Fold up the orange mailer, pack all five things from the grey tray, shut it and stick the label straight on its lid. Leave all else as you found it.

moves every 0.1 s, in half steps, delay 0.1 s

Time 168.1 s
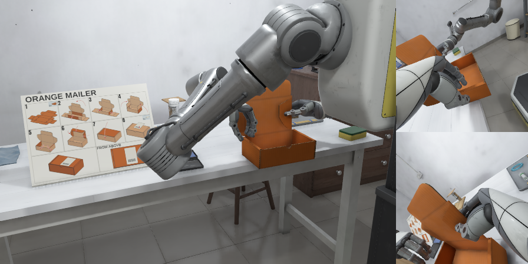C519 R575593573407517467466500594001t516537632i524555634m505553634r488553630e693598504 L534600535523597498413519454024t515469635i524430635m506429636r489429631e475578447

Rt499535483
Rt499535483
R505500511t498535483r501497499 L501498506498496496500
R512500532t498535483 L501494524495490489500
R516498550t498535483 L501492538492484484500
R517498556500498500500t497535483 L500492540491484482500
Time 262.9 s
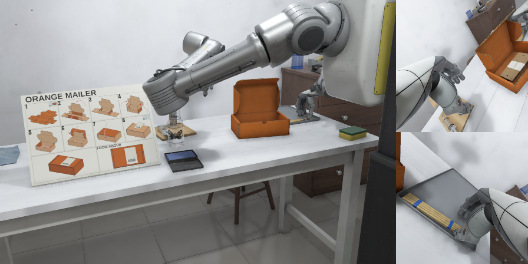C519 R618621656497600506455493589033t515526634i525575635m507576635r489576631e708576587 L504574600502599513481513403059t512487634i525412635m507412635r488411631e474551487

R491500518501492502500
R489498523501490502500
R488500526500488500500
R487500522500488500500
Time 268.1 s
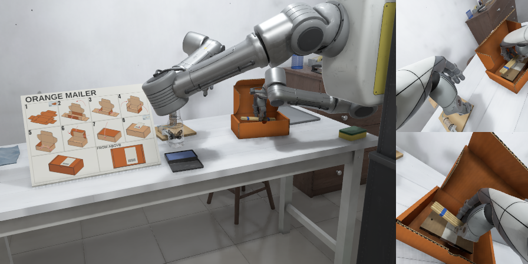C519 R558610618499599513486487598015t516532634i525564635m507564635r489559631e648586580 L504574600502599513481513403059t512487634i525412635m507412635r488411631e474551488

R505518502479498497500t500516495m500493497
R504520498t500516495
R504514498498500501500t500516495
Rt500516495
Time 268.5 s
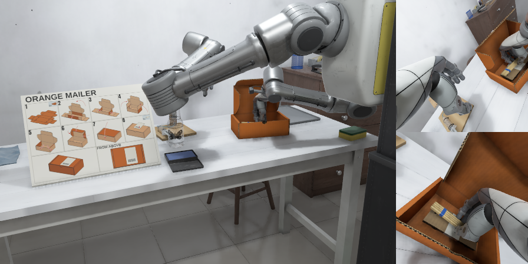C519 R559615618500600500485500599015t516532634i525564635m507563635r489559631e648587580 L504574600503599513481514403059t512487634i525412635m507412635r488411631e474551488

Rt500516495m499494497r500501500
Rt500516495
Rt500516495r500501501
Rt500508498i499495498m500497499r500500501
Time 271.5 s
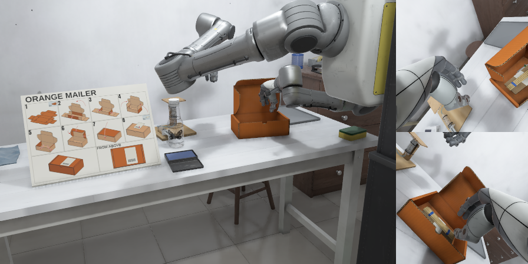C519 R565594603508589544462462584032t515527634i525575635m507575635r489575632e651584584 L511566619502599487500487401030t515472634i524426635m507426635r489425631e480543523

R521498492520478477500 L515482530487492502500
R521500492520478477500e520498508 L519484533487490500500
R521500492520478477500e524514490 L519484533487490502500
R520498490520478477500e529522483 L521484532487492502500
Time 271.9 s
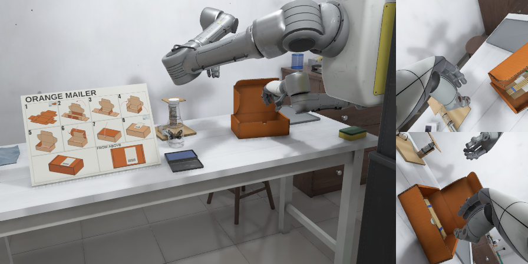C519 R570593602515578561440458568032t515527634i525575635m507575635r489575632e657582589 L514562626504597476507476403031t515473634i525426635m507425635r489425631e486537537

R521498492520480477500e531522482 L527484531489492501500
R519498497520480477500e534520483 L535488525491492500500
R516498501520478477500e535506498 L543492519494494501500
R515498504520478477500 L547496512496498502500
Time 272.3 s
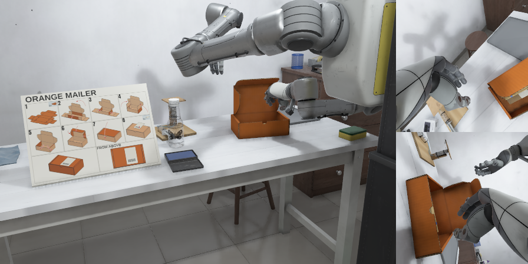C519 R573592602517567572425461553032t515527634i525575635m507575635r489575632e662585586 L519560632505595469512468406031t515473634i525426635m507425635r489425631e491534545

R514496506520478477500 L548500507
R514496506520478477500 L548502503
R514496506520478477500 L549502500500500500500
R513494507520478477500 L549502500
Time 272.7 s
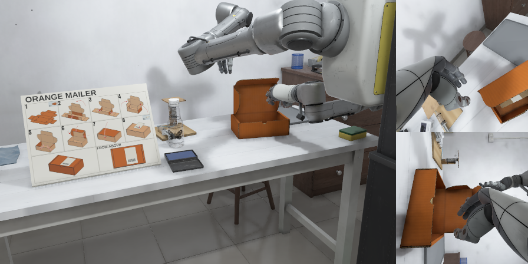C519 R576591603515552584411469534032t515527634i525575635m507575635r489575632e668581591 L529560634504594467513467407031t515473634i525426635m507425635r489425631e496534550

R515496508520478477500e526460538 L549502500
R515496508520478477500e526456538 L547502501
R513496509520478477500e525458537 L549504500
R513496509520478477500e526458534 L548506498
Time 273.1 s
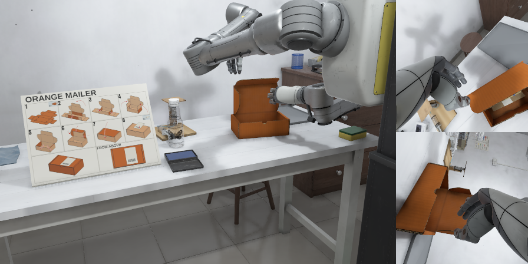C519 R578590605508536593403482515032t515527634i525575635m507575635r489575632e673574598 L539561634504594467514467407031t515473634i525426635m507425635r489425631e500536554

R514498515519480479500e528456533 L548508498
R511510544516484483500e534450532 L547508499
R506524573511488486500e537452528 L547510499
R500530594e531456525 L546510497
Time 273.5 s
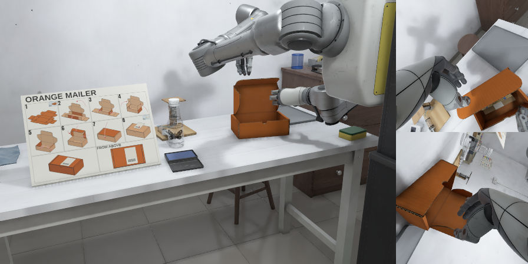C519 R581591613498521598400498498032t515527634i525575635m507575635r489575632e681562607 L551563634504594467514467407031t515473634i525426635m507425635r489425631e506538558

R499526595e523464520 L543510496
R499514561e515476512 L526506498
R500502522
R500498500500498500500
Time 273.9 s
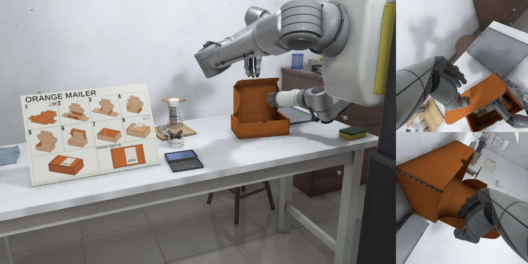C519 R580596629497520598400500496032t515527634i525575635m507575635r489575632e684557609 L558566634504594467514467407031t515473634i525426635m507425635r489425631e509539559

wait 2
L501498497
hold
R499498498t500503500i500497500m500497500r500496500
Rt501504500i500495500m500495500r500494500
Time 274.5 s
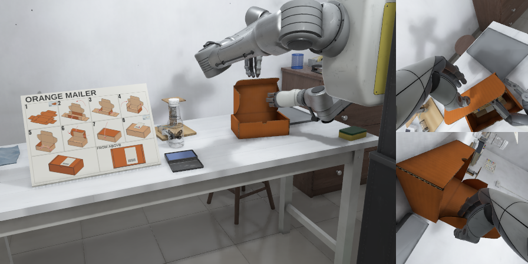C519 R580596629496520598400500496031t515527634i525575635m507575635r489575632e684557609 L558565634505594467514467407031t515473634i525426635m507425635r489425631e509539559

Ri500495500
Rt500503500i500495500m500495500r500494500
Rt500503500i500495500m500495500r500494500
Ri500495500m500495500r500494500
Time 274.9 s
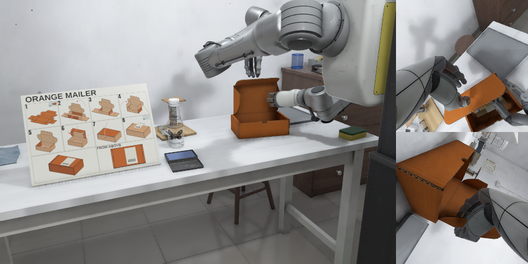C519 R580596629496520598400500496021t515531634i525568635m507568635r489567632e684557609 L557565634505594467514467407031t515473634i525426635m507425635r489425631e509539559

Rt500503500i500495500m500495500r500494500
Rt500503500i500495500m500495500r500494500
Rt501503500i500495500m500495500r500494500
Rt501503501i500494500m500495500r500495500
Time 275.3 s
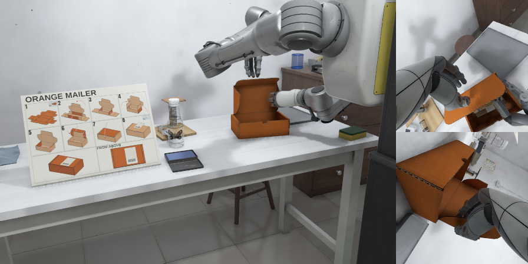C519 R580596629496520598400500496011t516535634i525562636m507562635r489559632e684557609 L557565634505594467514467407031t515473634i525426635m507425635r489425631e509539559

Rt501504501i500494500m500495500
Rt501504500m500495500
Rt501506500
Rt501509497i499495498m500498499r500498499
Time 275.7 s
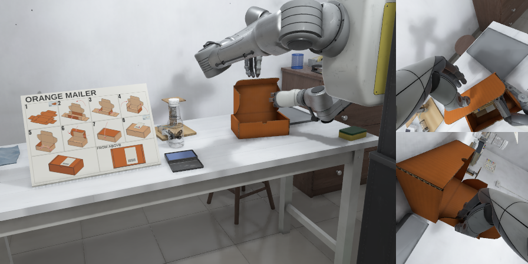C519 R580596629496520598400500496001t516538635i525556636m507556636r489556632e684557609 L557565634505594467514467407031t515473634i525426635m507425635r489425631e509539559

Rt503526490i497486494m499494496r500495499
Rt505539479i495478488m499489493r500493497
Rt506543475i494475486m499487492r500492496
Rt506543475m499487493r501492496
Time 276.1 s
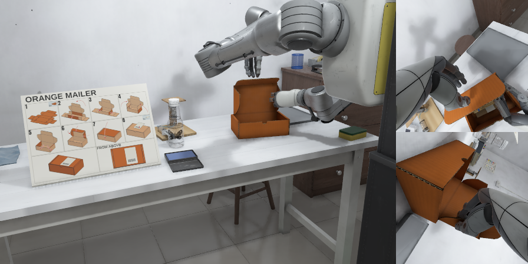C519 R580596629496520598400500496000t517541634i525554635m507555635r488555632e684557609 L557565634505594467514467407031t515473634i525426635m507425635r489425631e509539559

Rt506542476i494475487
Rt506542476
Rt505542476
Rt506542476
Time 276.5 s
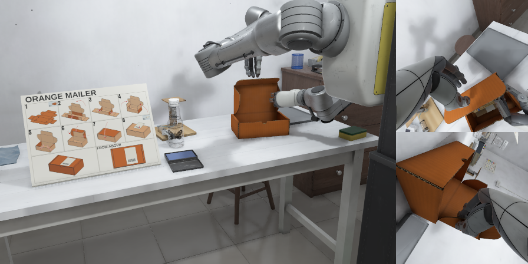C519 R580596629496521598400501495000t517542634i525554636m507555635r489555632e684557609 L557565634505594467514467407031t515473634i525426635m507425635r489425631e509539559

Rt506542475
Rt505542475
Rt505542476
Rt505542476
Rt505542476
Rt505542476 L501506497
Rt505542476 L502522495502502499500
Rt505542476 L504532489504502500500
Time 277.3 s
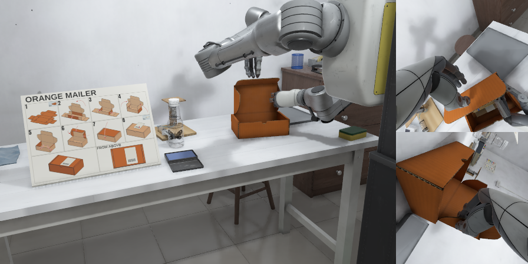C519 R580596629496521598400501496000t517542634i525554636m507555635r489555632e684557609 L558568634505594467513467407031t515473634i525426635m507425635r489425631e509541559

Rt505542476 L504530480
Rt505542476 L503530479505500502500
Rt505542476 L502534481507500501500
Rt505542476 L501536488507500501500
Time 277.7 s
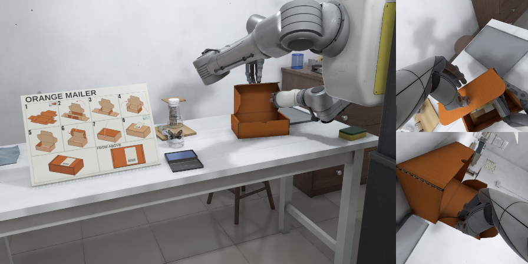C519 R580596629496521598400501495000t517542634i525554636m507555635r489554631e684557609 L558574631504596471513470405031t515473634i525426635m507425635r489425631e507545556

Rt505542476 L500536496507500501500
Rt505542476 L499530498
Rt505542476 L501518497503500501500m500501500
Rt505542476 Li499500500
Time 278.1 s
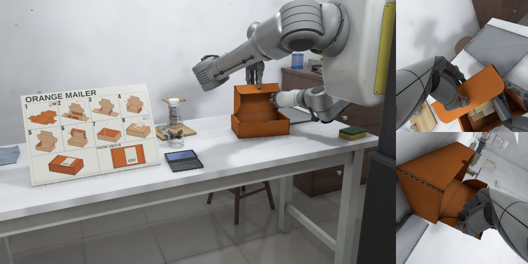C519 R580596629496520598400501495000t517542634i525554636m507555635r489554631e684557609 L558580631503597475513474404031t515473634i525426635m507425635r489425631e506550552

Rt505542476
Rt505542476
Rt502523491i497487494m499494497r500496498 L500502496502500499500t500493498i500504499m500502499r500503500
Rt500501500i500499500m500499500r500499500 L504502494504500500500t500493498r500506500
Rt500499500i500501500m500501500r500501500 L507504492507498501500t500494499
